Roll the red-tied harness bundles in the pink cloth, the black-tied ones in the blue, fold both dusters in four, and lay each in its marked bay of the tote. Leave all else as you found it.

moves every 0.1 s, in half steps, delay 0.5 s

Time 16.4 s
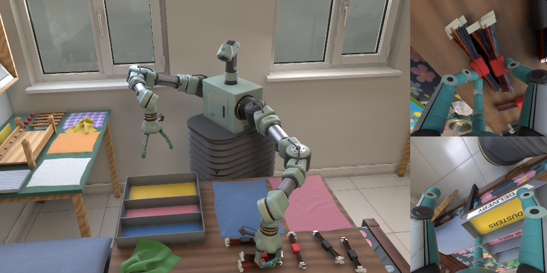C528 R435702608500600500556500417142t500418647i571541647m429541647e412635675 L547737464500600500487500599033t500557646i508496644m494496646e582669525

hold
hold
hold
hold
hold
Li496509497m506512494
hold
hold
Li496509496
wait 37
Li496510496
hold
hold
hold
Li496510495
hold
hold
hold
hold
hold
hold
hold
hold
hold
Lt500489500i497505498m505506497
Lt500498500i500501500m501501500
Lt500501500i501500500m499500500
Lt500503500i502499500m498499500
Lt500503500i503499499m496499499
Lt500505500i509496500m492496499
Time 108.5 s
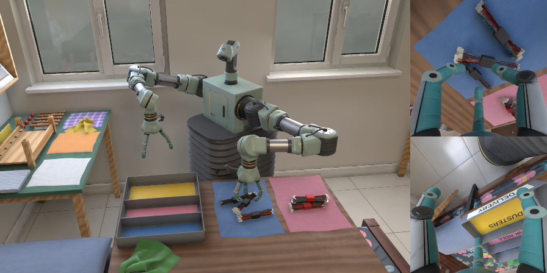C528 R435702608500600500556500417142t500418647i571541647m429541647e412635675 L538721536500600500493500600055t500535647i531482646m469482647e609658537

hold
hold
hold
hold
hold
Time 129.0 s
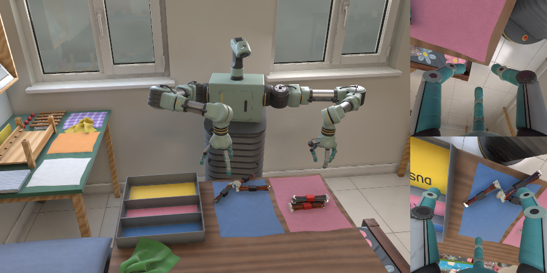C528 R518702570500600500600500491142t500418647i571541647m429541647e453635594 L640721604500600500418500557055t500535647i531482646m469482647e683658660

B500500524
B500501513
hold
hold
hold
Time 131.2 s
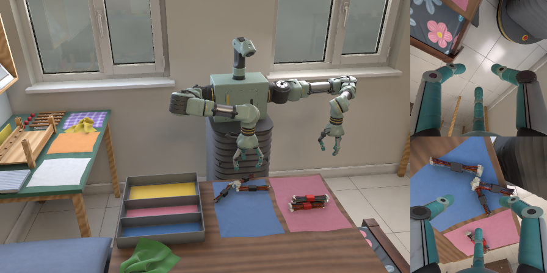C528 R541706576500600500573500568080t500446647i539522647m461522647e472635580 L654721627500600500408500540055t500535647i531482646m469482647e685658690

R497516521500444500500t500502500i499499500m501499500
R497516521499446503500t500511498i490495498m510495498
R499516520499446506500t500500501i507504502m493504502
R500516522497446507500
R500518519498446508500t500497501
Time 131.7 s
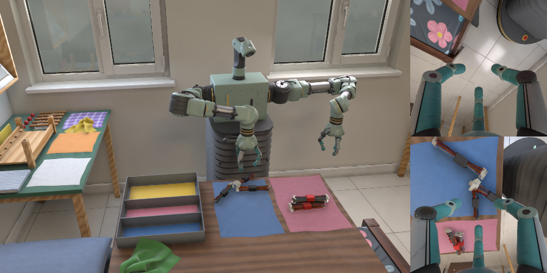C528 R541709580500600500543500590061t500457647i532518646m468518646e472635579 L654721627500600500408500540055t500535647i531482646m469482647e685658690

R499518520498446508500i503502500m497502500
R499520520498446508500
R499520520497446507500
R500522519497446507500
R501522521497446507500
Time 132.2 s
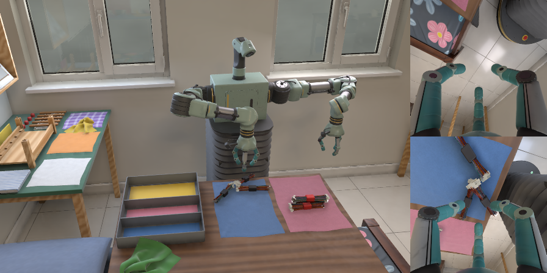C528 R541713584497600498508502600060t500461647i533519647m467519647e475635579 L654721627500600500408500540055t500535647i531482646m469482647e685658690

R502524518498446508500
R502524518498446508500
R502524518498444508500
R500524519497444507500
R503524519497446507500e533496500
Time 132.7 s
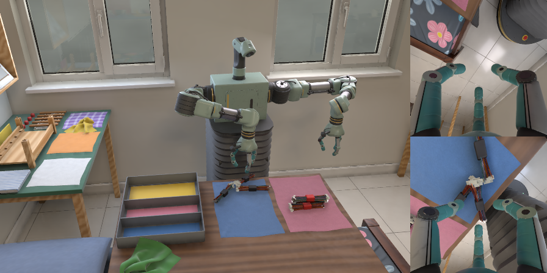C528 R541717587493600495475503597061t500461647i534519646m466519646e480635579 L654721627500600500408500540055t500535647i531482646m469482647e685658690

R502524518497448507500e534496502
R502522515497456507500
R500518512499464506500
R498510508499478503500
hold
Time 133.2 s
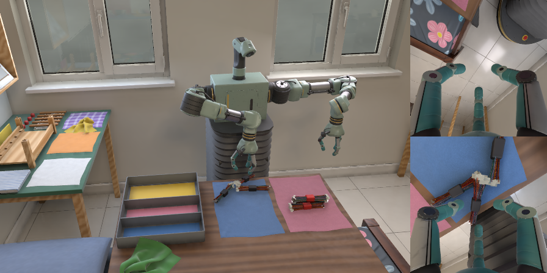C528 R542722590490599491441502581061t500461647i534519646m466519646e486635578 L654721627500600500408500540055t500535647i531482646m469482647e685658690

hold
hold
R498498501
hold
hold
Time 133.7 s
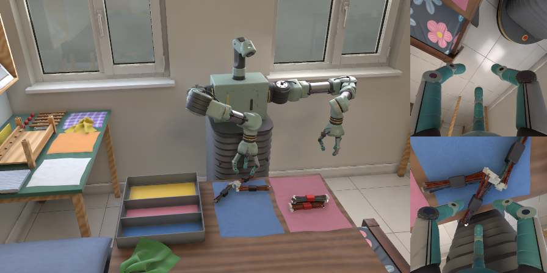C528 R542726592489599487422500563061t500461647i534519646m466519646e490634579 L654721627500600500408500540055t500535647i531482646m469482647e685659690

hold
R498496504
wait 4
R497508499
R494518499
R493536497500504500500
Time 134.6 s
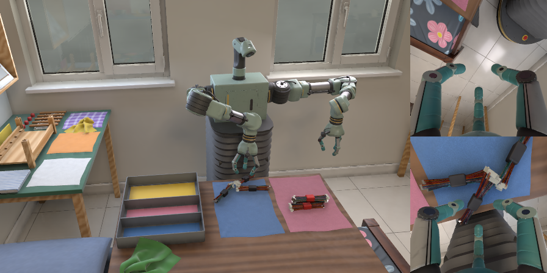C528 R542726592489599487422500563061t500461647i534519646m466519646e490634579 L654721627500600500408500540055t500535647i531482646m469482647e685659690

R492546495
R492548495500506500500
R491540497
R494524499
R496512500
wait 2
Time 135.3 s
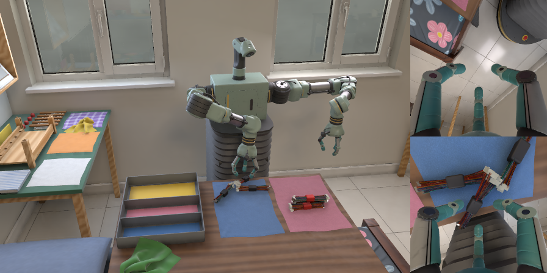C528 R541731591489599487423500564061t500461647i534519646m466519646e491639577 L654721627500600500408500540055t500535647i531482646m469482647e685659690

hold
hold
Rt500505500i496498500m504498500
hold
Rt500505500i496498500m504498500
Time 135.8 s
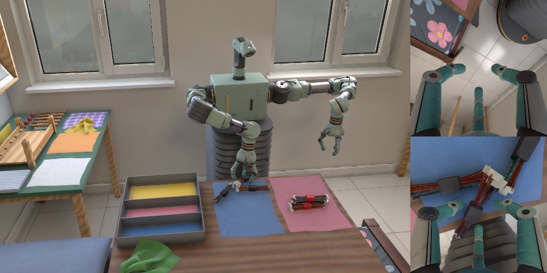C528 R541736591489599487424500565061t500461647i534519646m466519646e491642577 L654721627500600500408500540055t500535647i531482646m469482647e685659690

Rt500505500i496498500m504498500
Rt500505500i496498500m504498500
Rt500505500i496498500m504498500
Rt500505500i496497500m504497500
Rt500505500i496497500m504497500
Rt500505500i496498500m504498500
Rt500505500i496498500m504498500
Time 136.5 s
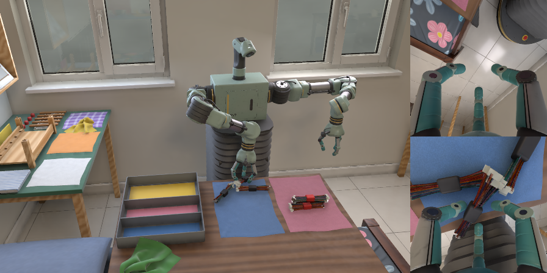C528 R541736591489599487424500565048t500469647i528517646m472517646e491642577 L654721627500600500408500540055t500535647i531482646m469482647e685659690

Rt500505500i496498500m504498500
Rt500501500i496497500m504498500
Rt500499500i496497500m504497500
Ri496497500m504497500
Ri495497500m504497500
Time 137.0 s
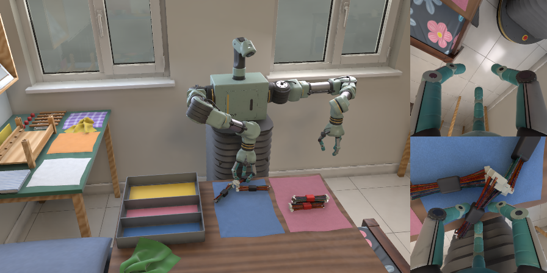C528 R541736591489599487424500565035t500476647i523514646m477513646e491642577 L654721627500600500408500540055t500535647i531482646m469482647e685659690

Ri495497500m505497500
Ri495496500m505497500
Ri495496499m505496499
Ri494496499m505496499
Ri494496499m505496499
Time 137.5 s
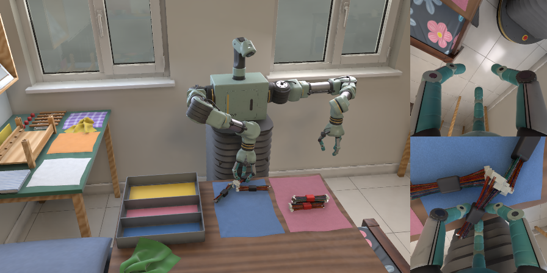C528 R541736591489599487424500565029t500475647i519511647m482511647e491642577 L654721627500600500408500540055t500535647i531482646m469482647e685659690

Ri495496499m505496499
Ri495495499m505496499
Ri495495499m505496499
R498498501i495495499m505496499
Ri494495499m505496499
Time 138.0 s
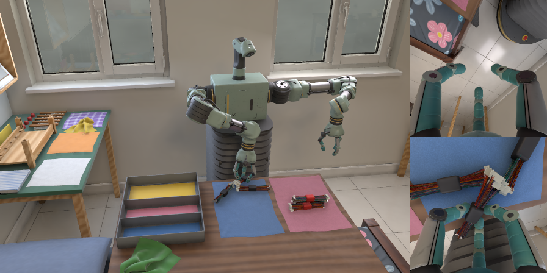C528 R541736591489599487424500565022t500474647i513509647m487509647e491642577 L654721627500600500408500540055t500535647i531482646m469482647e685659690

Rm505495499
Rt500507498i494495496m505496497
Rt500512496i489492492m510492493
Rt500517493i483489487m516489488
Rt500517493
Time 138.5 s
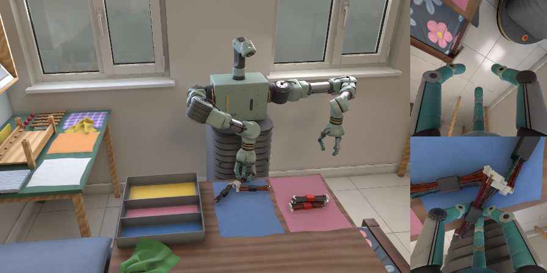C528 R541736591489599487424500565016t500473648i508506648m492506648e491642577 L654721627500600500408500540055t500535647i531482646m469482647e685659690

Ri484489488m515490489
hold
hold
R499486503
R501472502
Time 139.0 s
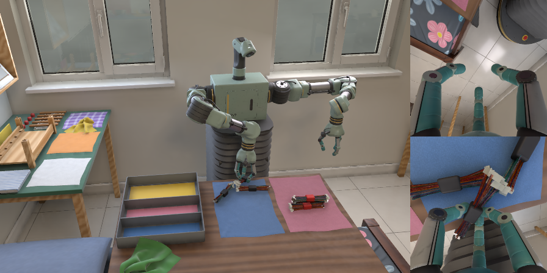C528 R541736591489599487424500565011t500474647i505505647m494505646e491642577 L654721627500600500408500540055t500535647i531482646m469482647e685659690

R501456502
R502446499499502498500
R500448493501508497500
R498458482502516496500
R493470455503528493500
R489478427503538491500
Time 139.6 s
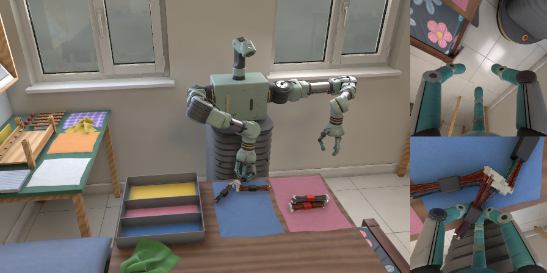C528 R541733591489599487424500565011t500474647i505505647m494505646e490640577 L654721627500600500408500540055t500535647i531482646m469482647e685659690

R484482397504544488500
R482486379506546487500
R480490373506548487500
R480496375505548490500
R481504381503548491500
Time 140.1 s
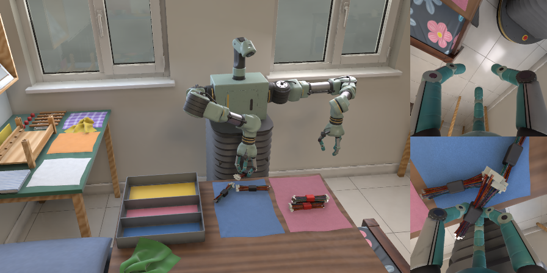C528 R541726586490599490432501574011t500474647i505505647m494505646e485636578 L654721627500600500408500540055t500535647i531482646m469482647e685659690

R481514389505548492500
R483524392503548493500
R482530398503548493500
R484532413501542494500
R487528432501532494500
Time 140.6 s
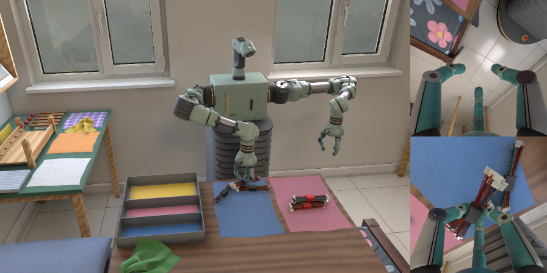C528 R538724562496600496459502591011t500474647i505505647m494505646e476640578 L654721627500600500408500540055t500535647i531482646m469482647e685659690

R492518458501520497500
hold
hold
hold
hold
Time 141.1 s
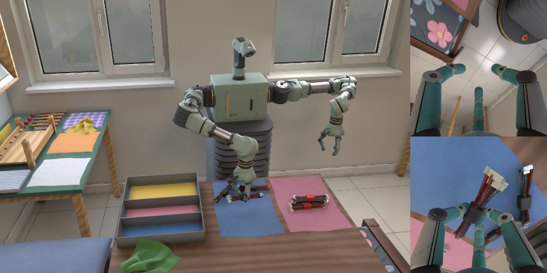C528 R535730543499600500488500599011t500474647i505505647m494505646e477649576 L654721627500600500408500540055t500535647i531482646m469482647e685659690

R498502501
R498508501
R498516501
R498522501
R498526501
R497526499
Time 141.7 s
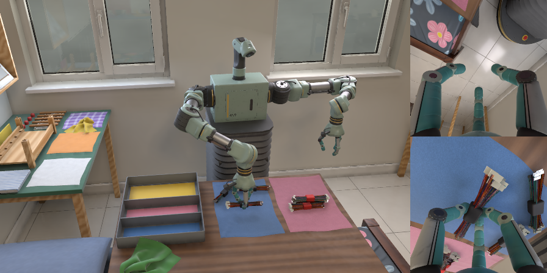C528 R535732540500600500492500600011t500474647i505505647m494505646e478651576 L654721627500600500408500540055t500535647i531482646m469482647e685659690

R498524501
R498518501
R498510501
hold
hold
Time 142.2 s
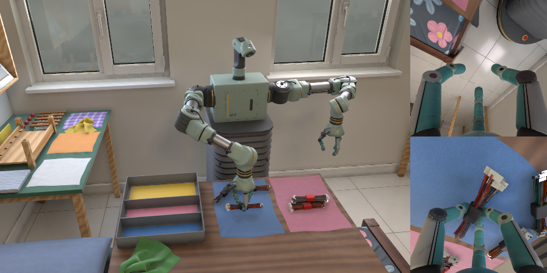C528 R535736540500600500492500600011t500474647i505505647m494505646e478654575 L654721627500600500408500540055t500535647i531482646m469482647e685659690

hold
Ri485489489m514490490
Rt500509496i495495494m505496495
Rt500497499i514506500m486506500
Rt500488499i522510500m475513500
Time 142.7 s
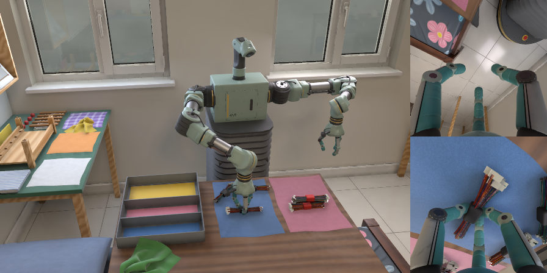C528 R535739540500600500492500600011t500474647i505505647m494505646e478655575 L654721627500600500408500540055t500535647i531482646m469482647e685659690

Rt500487500i529514501m471514501
Rt500489500m479511501
Rt500496500i511506500m491505500
hold
Rt500501500
hold
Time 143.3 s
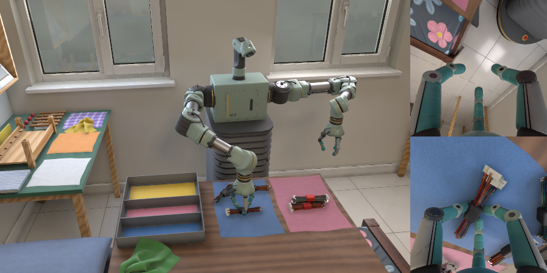C528 R535739540500600500492500600052t500463647i527516647m471516646e478655575 L654721627500600500408500540055t500535647i531482646m469482647e685659690

hold
R499484503
R499470503
R499452503
R500442507
R510444527500504500500
R521450551500506500500
R536462586500508500500e503464505
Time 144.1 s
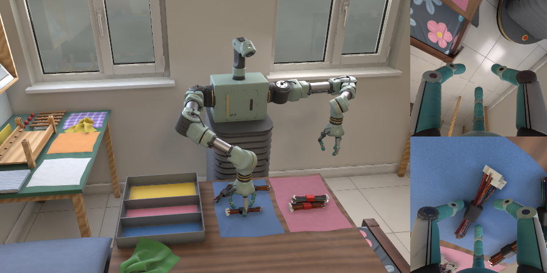C528 R535738540500600500492500600062t500461647i534519647m466519646e478655575 L654721627500600500408500540055t500535647i531482646m469482647e685659690

R547470610500508500500e512466504
R550484622500508500500
R547496622500508500500
R542510618502510499500
R535522610502508499500
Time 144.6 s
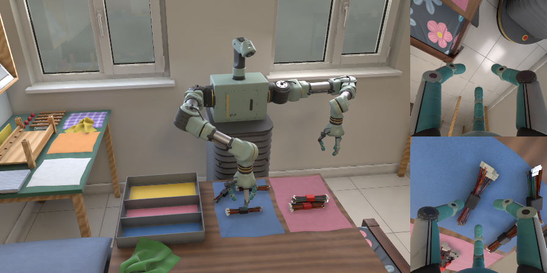C528 R537729544500600500494500600062t500461647i534519647m466519646e477648576 L654721627500600500408500540055t500535647i531482646m469482647e685659690

R528528596502508499500
R520528575
R512518549
hold
hold
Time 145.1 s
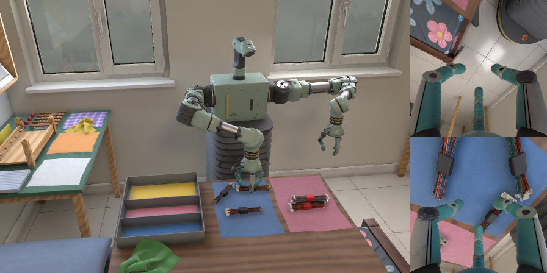C528 R547728568500600500500500600062t500461647i534519647m466519646e481645576 L654721627500600500408500540055t500535647i531482646m469482647e685659690

hold
hold
R498504501
R498514501
R499526503
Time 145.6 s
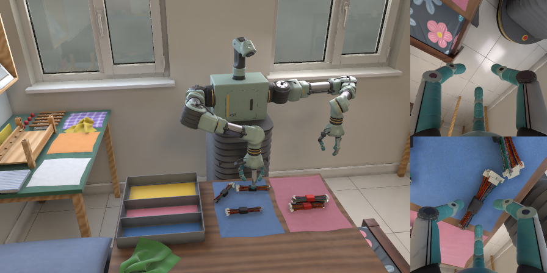C528 R550732578500600500503500600062t500461647i534519647m466519646e484647576 L654721627500600500408500540055t500535647i531482646m469482647e685659690

R499534503
R499534503
R498528504
R499518503
hold
R498502501
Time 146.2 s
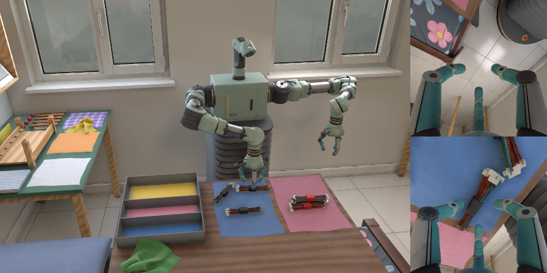C528 R550734578500600500502500600062t500461647i534519647m466519646e484650575 L654721627500600500408500540055t500535647i531482646m469482647e685659690

hold
hold
Rt500505500i496498500m504498500
hold
Rt500505500i496498500m504498500
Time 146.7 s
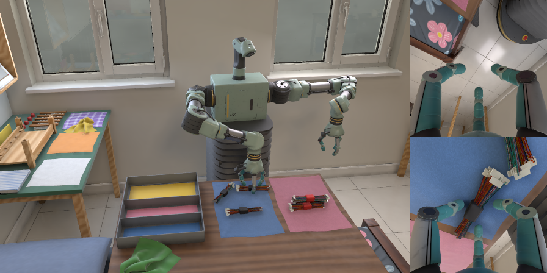C528 R550739578500600500502500600062t500461647i534519647m466519646e485653575 L654721627500600500408500540055t500535647i531482646m469482647e685659690

Rt500505500i496498500m504498500
Rt500505500i496498500m504498500
Rt500505500i496498500m504498500
Rt500505500i496498500m504498500
Rt500505500i496498500m504498500
Rt500505500i496498500m504498500
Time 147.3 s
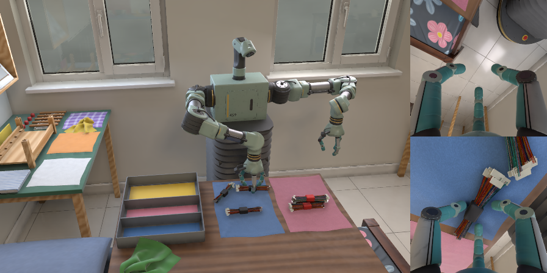C528 R550739578500600500502500600052t500467647i530517646m470517646e485653575 L654721627500600500408500540055t500535647i531482646m469482647e685659690

Rt500505500i496497500m504498500
Rt500505500i496497500m504498500
Rt500505500i496497500m504498500
Rt500500499i496498500m504497500
Rt500499499i495497500m504497500
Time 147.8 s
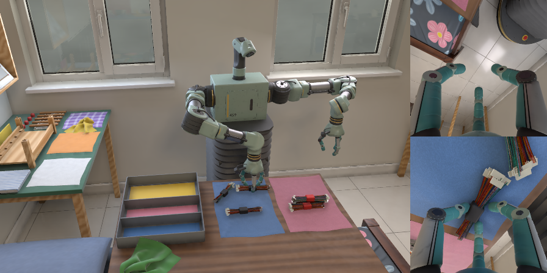C528 R550739578500600500502500600038t500475647i524514646m476514646e485653575 L654721627500600500408500540055t500535647i531482646m469482647e685659690

Ri495497500m504496500
Ri495497500m504496500
Ri495497500m505496500
Rt500501500i495496500m505496500
Rt500501500i495496499m506496499
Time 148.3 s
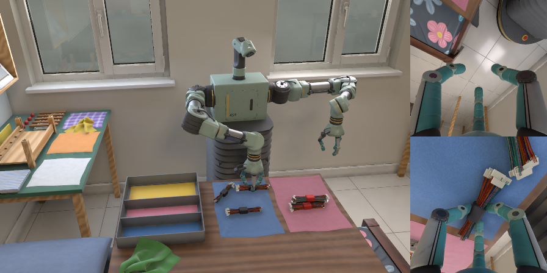C528 R550739578500600500502500600029t500476647i518511647m481512647e485653575 L654721627500600500408500540055t500535647i531482646m469482647e685659690

Ri494496499m506496499
Ri494496499m506496499
Ri495496499m505496499
Ri495495499m505496499
Ri495495499m505496499
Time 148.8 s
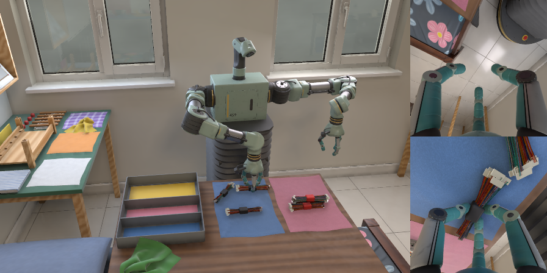C528 R550739578500600500502500600022t500474647i513508648m486509648e485653575 L654721627500600500408500540055t500535647i531482646m469482647e685659690

Ri495495499m505496499
Rt500505498i496496497m503497497
Rt500512496i490492493m510493494
Rt500517494i484489488m515490489
Rt500518493i483488487m517489488
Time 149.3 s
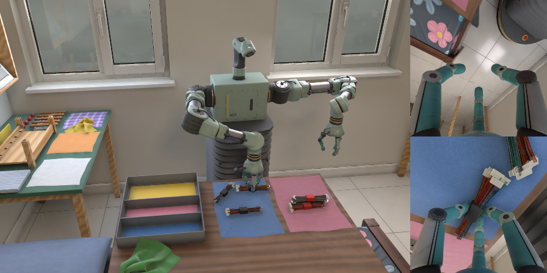C528 R550739578500600500502500600015t500473648i507506648m492506647e485653575 L654721627500600500408500540055t500535647i531482646m469482647e685659690

Ri483488488m516489489
hold
hold
R498486501
R498474501
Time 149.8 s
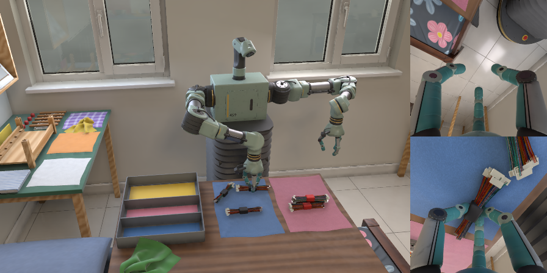C528 R550739578500600500502500600011t500474647i505505647m494505646e485653575 L654721627500600500408500540055t500535647i531482646m469482647e685659690

R496458498
R493450493497498499500
R486450478485496498500
R479458459470492498500
R469466437458490498500
R460476416453490497500
R456490398451488498500
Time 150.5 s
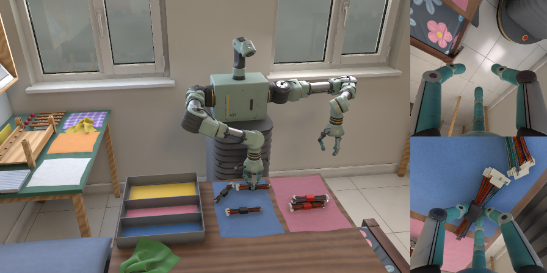C528 R550735578500600500502500600011t500474647i505505647m494505646e484650575 L654721627500600500408500540055t500535647i531482646m469482647e685659690

R456506390454488499500e472494504
R465522404460490500500
R476532430469492501500
R487536458479496501500
R493536478
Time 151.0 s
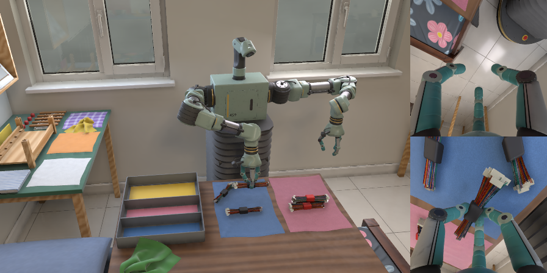C528 R544729565502597476497524597011t500474647i505505647m494505646e479642577 L654721627500600500408500540055t500535647i531482646m469482647e685659690

R496528491
R498522497
hold
R498506501
hold
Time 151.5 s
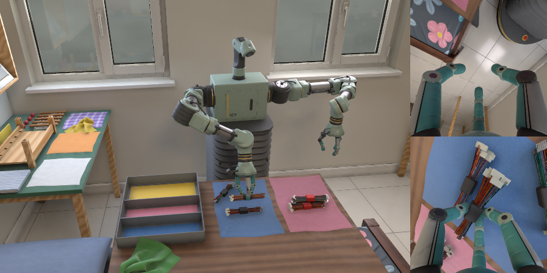C528 R540734550504591458492542590011t500474647i505505647m494505646e477645576 L654721627500600500408500540055t500535647i531482646m469482647e685658690

hold
hold
hold
Rt500514494i488491490m512491491
Rt500503497i504500497m497500497
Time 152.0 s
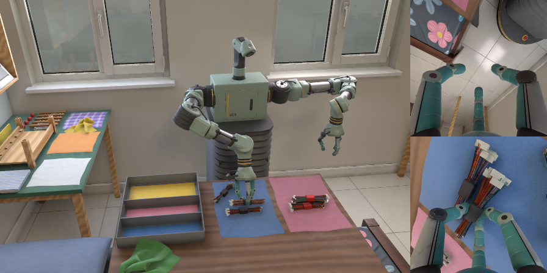C528 R540737549504590457492543590011t500474647i505505647m494505646e477648576 L654721627500600500408500540055t500535647i531482646m469482647e685658690

Rt500491499i522510500m479511500
Rt500487500i526513501m474513501
Rt500486500i529514501m471514501
Rt500493500i516508500m485508500
Ri506503500m494503500
Rt500501500i501501500
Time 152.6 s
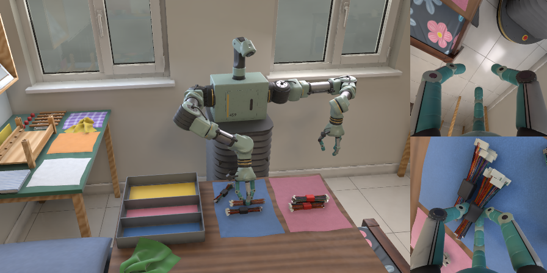C528 R540738549504590457492543590018t500473646i509507645m491507645e477648576 L654721627500600500408500540055t500535647i531482646m469482647e685658690

Rm500501501
hold
hold
R499498498
R498498497
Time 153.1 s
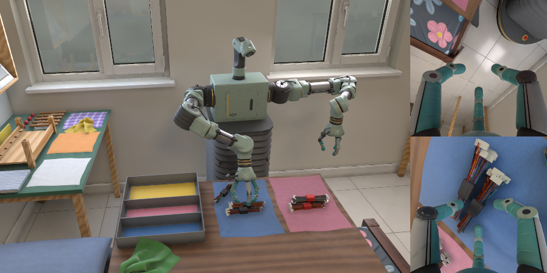C528 R540737550504590457492543590062t500461646i534520646m466519646e477648576 L654721627500600500408500540055t500535647i531482646m469482647e685658690

R498498494i499500500
R499498491
R500498488
R500498488
R500498488
R500498488
R500498488
R500498488
